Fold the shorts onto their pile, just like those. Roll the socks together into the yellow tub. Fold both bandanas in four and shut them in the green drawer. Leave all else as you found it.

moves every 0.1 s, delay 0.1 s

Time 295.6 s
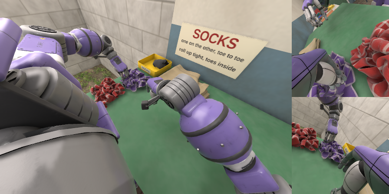C550 R504584322494598520475479595051t514514624i521580625m503580626r487580622e561571238 L460603379509599508426502567000t513451624i522449626m502452626r488454622e420532330 E555550

hold
Lt502506501i499501500m502497500r500496500
hold
L500500500t501505500i500501500
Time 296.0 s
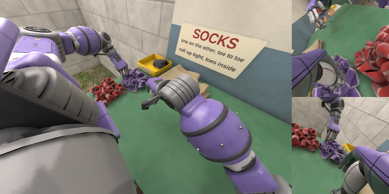C550 R504584322495598520475479595051t514514624i521580625m503580626r487580622e561571238 L460600379510599508425502567000t514453624i522447626m503451626r488452622e418532329 E555550

Lm500499500
Lt500501500i500503499r500499500
Li500501500
Lt500504501i500494502m500500499r500500499
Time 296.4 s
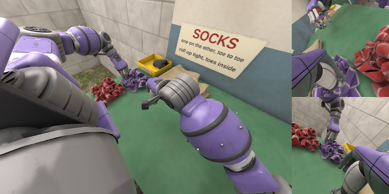C550 R504584322495598520475479595051t514514624i521580625m503580626r487580622e561571238 L460600379510599508425502567000t514457624i522449626m504450626r488449622e418532329 E555550

Lt500520503i500477503m501509486r501507493
Lt497538502i498462501m502513467r503516474
Lt499538500i496459498m500507459r503513456
Lt501536496i496470496m501498469r501501456
